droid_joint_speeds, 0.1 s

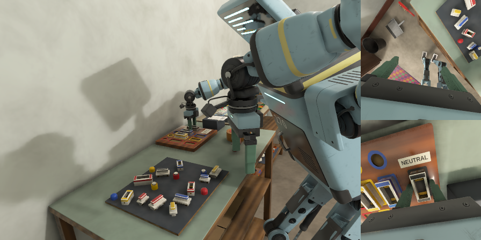R joints 111 82 -103 78 -87 74 -150, 423 -631 41, -2 0 -100, -57 -82 1, 43. L joints 8 133 32 133 126 -69 55, 345 259 268, 0 0 -100, 0 -100 0, 110. Torso joints 417. Base. Camera 488 774 539, 1 -95 -30, -100 2 -9

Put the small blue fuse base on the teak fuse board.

[0.20, 0.08, 0.20, 0.08, -0.07, 0.39, 0.02, 0.60, 0.00, 0.00, 0.00, 0.00, 0.00, 0.00, 0.00, 0.00, 0.000, 0.000, 0.000, 0.00]
